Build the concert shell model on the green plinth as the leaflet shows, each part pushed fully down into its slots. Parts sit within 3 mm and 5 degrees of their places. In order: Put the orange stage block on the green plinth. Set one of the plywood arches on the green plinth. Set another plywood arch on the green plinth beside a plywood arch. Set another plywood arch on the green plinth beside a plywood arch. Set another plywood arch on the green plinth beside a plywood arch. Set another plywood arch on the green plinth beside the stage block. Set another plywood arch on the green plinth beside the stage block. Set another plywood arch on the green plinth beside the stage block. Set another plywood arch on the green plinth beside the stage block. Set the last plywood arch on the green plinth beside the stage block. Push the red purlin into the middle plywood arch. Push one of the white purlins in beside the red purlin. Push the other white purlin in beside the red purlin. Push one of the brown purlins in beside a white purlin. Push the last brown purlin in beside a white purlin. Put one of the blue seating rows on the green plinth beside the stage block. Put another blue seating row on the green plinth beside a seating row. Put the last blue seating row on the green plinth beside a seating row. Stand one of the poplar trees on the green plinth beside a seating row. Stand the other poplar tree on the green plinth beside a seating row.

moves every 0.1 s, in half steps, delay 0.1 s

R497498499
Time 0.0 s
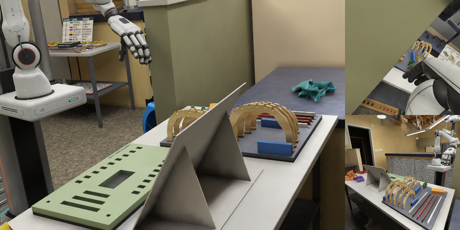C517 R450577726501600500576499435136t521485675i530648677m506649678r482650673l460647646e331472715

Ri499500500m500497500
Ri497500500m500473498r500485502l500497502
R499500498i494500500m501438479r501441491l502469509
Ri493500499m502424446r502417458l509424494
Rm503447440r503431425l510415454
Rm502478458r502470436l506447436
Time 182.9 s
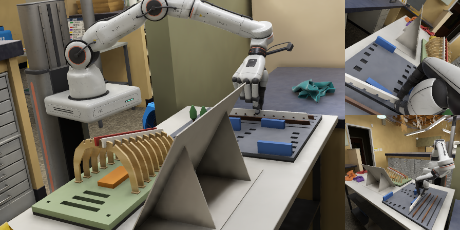C517 R564613632501600493451494413000t521555676i523577678m509564589r485560580l469559573e476514682

R424444451502470506500
R414464445502470506500
R407474443500472506500
R407478443499472504500
R408480441499470504500
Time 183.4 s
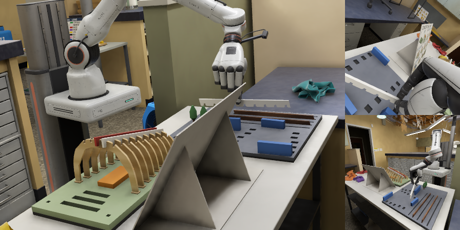C517 R542601618498600494479494402000t521555676i523577678m509564589r485560580l469559573e453490678

R408478441498470507500
R409478443498470507500
R409480443497470505500
R406480441497470505500
R409480443497470505500
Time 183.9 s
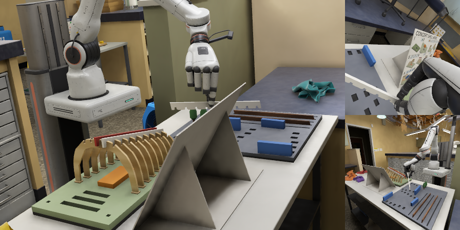C517 R516597602495600492510493401000t521555676i523577678m509564589r485560580l469559573e431478678

R408478441497470505500
R406478441497470505500
R409478443497472505500
R411480444497472503500
R419482450497474503500
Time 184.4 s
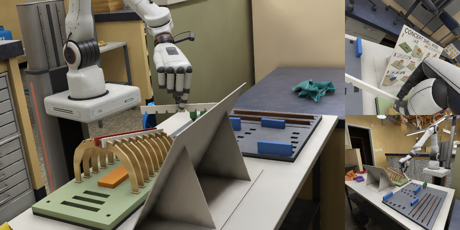C517 R491591586492599489539493408000t521555676i523577678m509564589r485560580l469559573e413473681

R428484458497478503500
R440486462497482503500
R451488469497484503500
R459490475497486503500
R461490477499488503500
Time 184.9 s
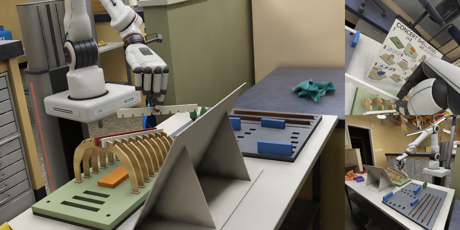C517 R474588575492599485556492418000t521555676i523577678m509564589r485560580l469559573e407473683

R464490478499490503500
R466490477498488501500
R466492479498488501500
R464492478499488503500
R464492478499488503500
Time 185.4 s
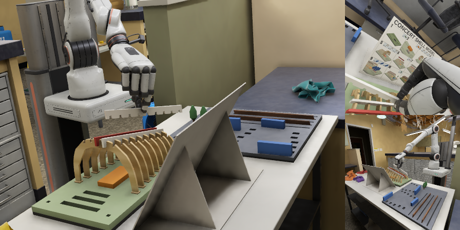C517 R464586569492598483565492424000t521555676i523577678m509564589r485560580l469559573e406473682

R461494477498486501500
R456496474498484501500
R453504471497484503500
R451518469497482503500
R456530474498482501500
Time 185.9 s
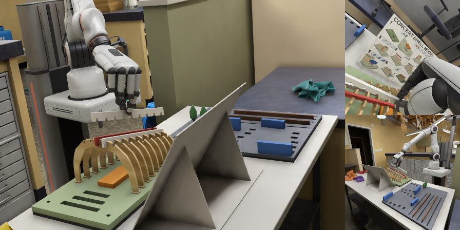C517 R453586561493598480575492435000t521555676i523577678m509564589r485560580l469559573e405473677

R472532484498486501500
R487528493497490503500
hold
hold
hold
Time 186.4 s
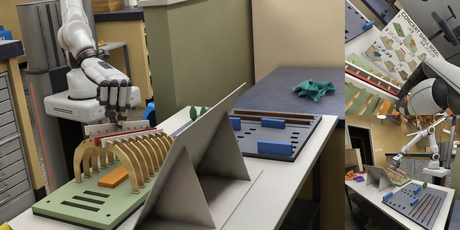C517 R448593558494597478582492443000t521555676i523577678m509564589r485560580l469559573e405474671

hold
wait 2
R501500504
hold
R501500502
hold
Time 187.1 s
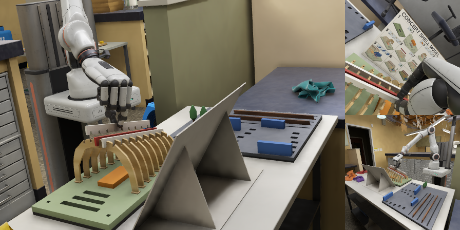C517 R448593558494597478581492443000t521555676i523577678m509564589r485560580l469559573e405474672

Rt502510497r500501499
hold
R499502503501498497500
R499508503502498493500
R498508501
R496506501
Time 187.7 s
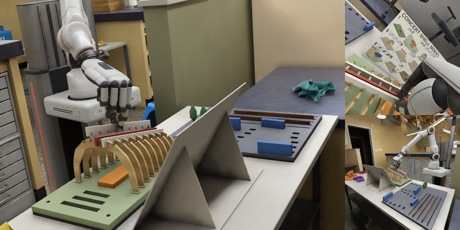C517 R448594559496598479582491443000t522555676i523577678m509564589r486561579l469559572e405475670

R498504501
R499508503
R501510502
R501510502
R500508500
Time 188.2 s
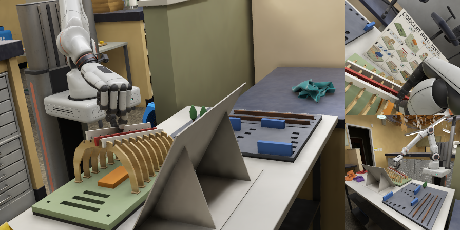C517 R448597559497598479582491443000t522555676i523577678m509564589r486561579l469559572e405475669

R499506503
R497504503
R499502503
R502502499
R503502501
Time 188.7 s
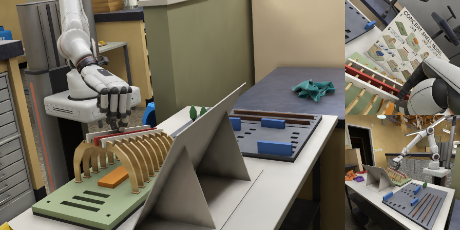C517 R448598559497598479582491443000t522555676i523577678m509564589r486561579l469559572e405476668

R499502503
R499500503
hold
hold
Rt501507498i501493498
Rt500502499i500498499
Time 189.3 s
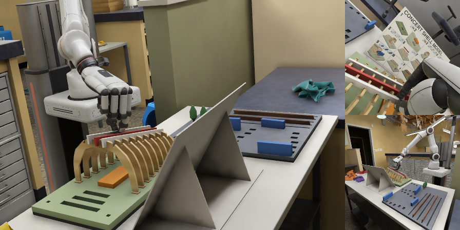C517 R448599559497598479582491443000t522555676i523577678m509564589r486561579l469559572e405476668

Rt500499500i500501500
Rt500499500i500501500
Rt500498500i500502500
Ri500503500
Rt501498500
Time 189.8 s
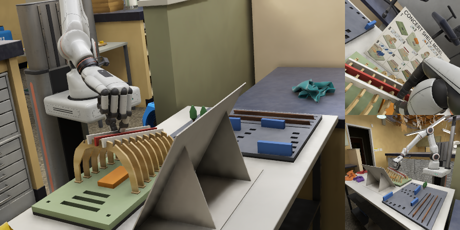C517 R448599559497598479582491443000t521551676i523578678m509564589r486561579l469559572e405476668

hold
Rt500501500i499503500
Ri499504501
R500496500i499504501
R500488500
R500480500i499504501r501500500l499500500
R501478502
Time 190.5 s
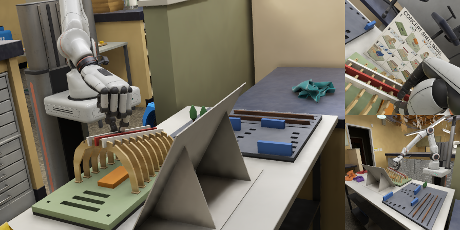C517 R448597559497598479582490443000t522552676i523582678m509564589r486561579l468559572e405475669

R501480502i500501500m500497505r500500504l501497504
Rt500499500m500499505r499498505l501499504
R498496501m500499510r499497510l502498507
Rm500500507r500499506l501499504
Rm500500504r500500505
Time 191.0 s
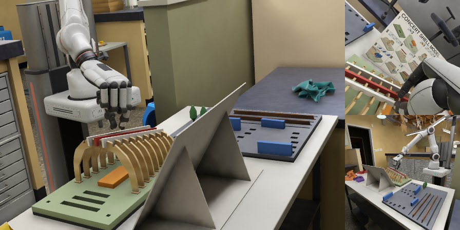C517 R448594559497598479582490443000t522551676i523583679m509562599r486558589l469556579e405475670

R499498503m499500503r500500503l500500502
R490496507m499500503r500500503l500500502
R483496512m500500503r500500503l500500502
R483502514m500500503r500499502l501500502
R487508511m500500503l501500502
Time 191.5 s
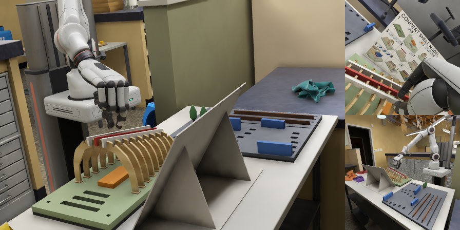C517 R445594561497598479582490443000t522551676i523583679m509562604r486558593l469556582e404474672

Rr500499501l501500502
R499500503l500499502
hold
hold
R498500501l501500500
R498504501
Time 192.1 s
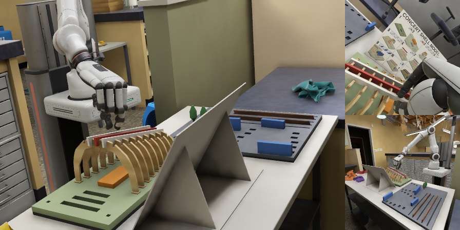C517 R444595561497598479582490443000t522551676i523583679m509562606r486557594l469555585e404474672

R499506503
R499506503
R501504502
R501502502
R501502502
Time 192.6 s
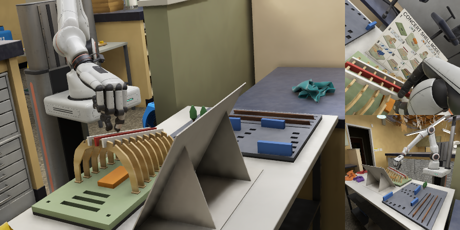C517 R444596561497598479582491443000t522551676i523583679m509562606r486557594l470555585e404474671

R499502503
hold
R499498503i500499499
R500492500
R500488500
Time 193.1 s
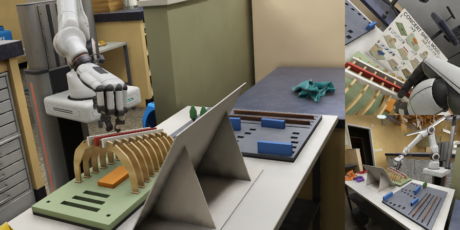C517 R444596562497598479582491443000t522551676i523582678m509562606r486557594l470555585e404474672

R500490500
Ri500501501
hold
hold
R503482503500502500500t500501500i500498500
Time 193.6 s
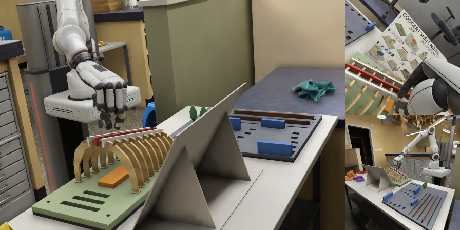C517 R444595561497598479582491443000t522551676i523582678m509562606r486557594l470555585e404474672

R509464508502508499500t500502500i500497499m500500499r500500499
R530458522501514497500t500506499i500493498m500500496r500501497l500501497
R549462537503518497500t499500500i499500500m500499500r499500500l500501500
R555472541504520499500t500499501i500502501m500500501r500500501l500500501
R552484538504518499500m500500502
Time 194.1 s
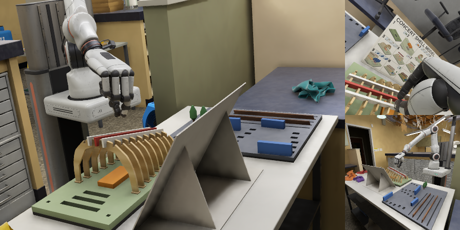C517 R453586568496598481573490432000t521553676i523580678m509561605r486557593l470556584e404472684

R549494535503516497500t500499500
R543496530503514497500
R538498528503512497500
R536500527501512497500
R532500523502510499500
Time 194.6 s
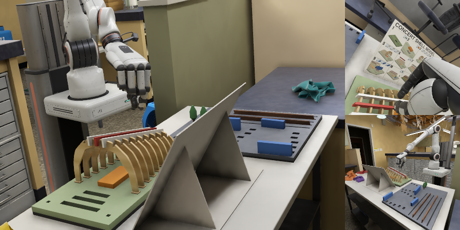C517 R465585576495599484563490423000t521552676i523581678m509562605r486557594l470556585e403472688

R532500523504510499500
R532502523503510497500
R533502525501512497500
R536502527501512497500
R541504529501512497500
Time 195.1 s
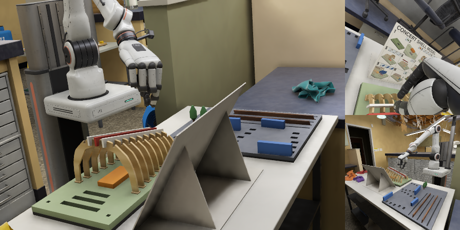C517 R475586583496599486555491417000t521552676i523581678m509562605r486557594l470556585e404472689

R546508534503514497500
R554510540503518497500
R567512548503524495500
R581514556503526495500
R584516560503526495500
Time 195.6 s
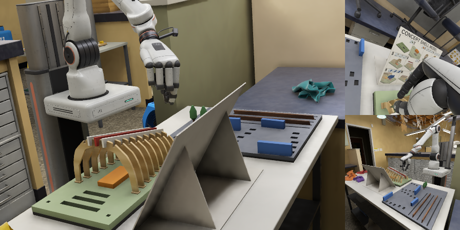C517 R492589595497599489537491408000t521552676i523581678m509562605r486557594l470556585e409472686

R584518562504528492500
R582520560504528492500
R582520560505526494500
R584522562503526495500
R582522560502528493500
